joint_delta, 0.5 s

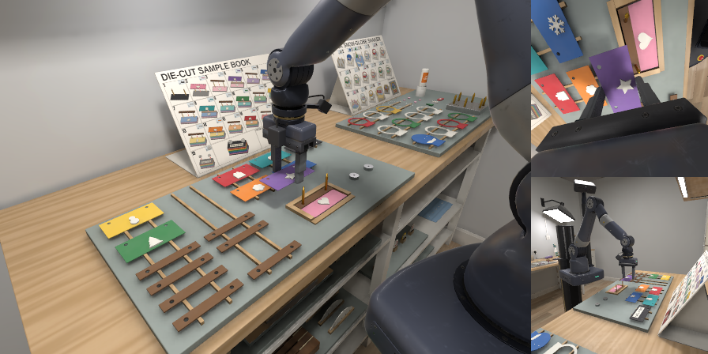R joints -18 39 92 0 49 87, 482 138 94, 1 0 -100, -93 -36 -1, 57. Torso joints 499. Base. Camera -64 402 428, 81 -31 -50, -37 -93 -2

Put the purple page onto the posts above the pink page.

R575453602497448427497 B500500500
